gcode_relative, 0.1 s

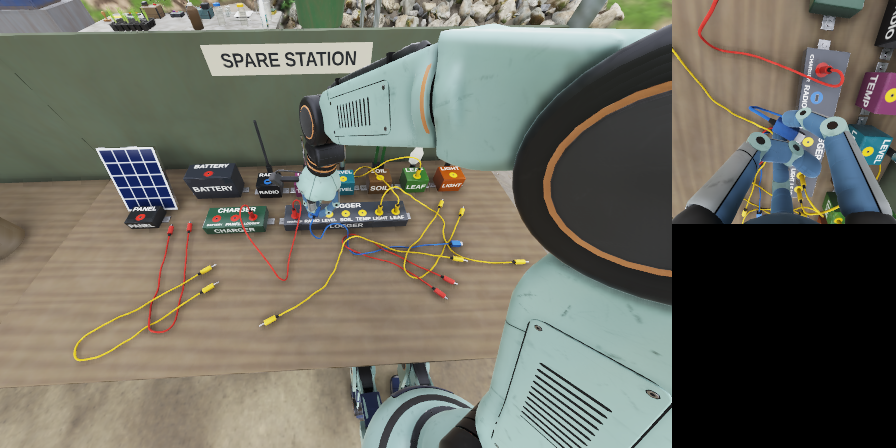R 417 241 137, 4 15 -99, 91 -41 -3, 21, tips 0 29 102, 12 -1 143, -15 2 145. Base. Head -3 54. Camera 57 206 581, 58 -3 -81, -5 -100 0

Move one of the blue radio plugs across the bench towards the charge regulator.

G91 G1 X-7.1 Y2.8 Z0.8 A-1.6 B-0.6 C7.1 S6.6
